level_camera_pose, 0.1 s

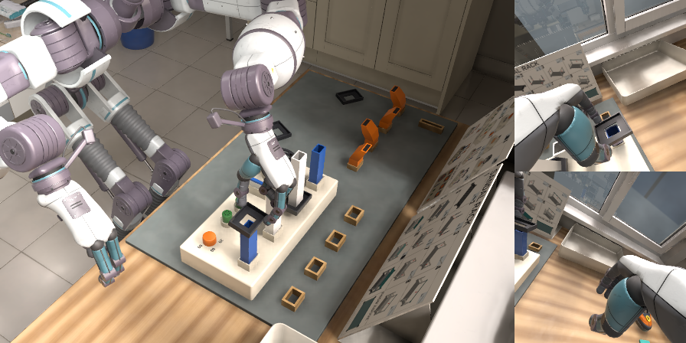R -279 841 665, -1 100 0, 67 0 -75, 45, tips 22 26 153, 30 90 155, 6 91 155. L 9 854 811, -28 95 -9, -81 -19 55, 30, tips 21 -23 153, 22 -90 155, 9 -56 79. Base. Camera 1077, 1 68 73, 100 -1 0
R430710416499600500567500425045t500500500i500500500m500500500 L502713453472595491419481555030t500500500i500500500m500500500 B500500500

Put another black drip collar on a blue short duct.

L503714453470595489420482558015t501489498i501510498
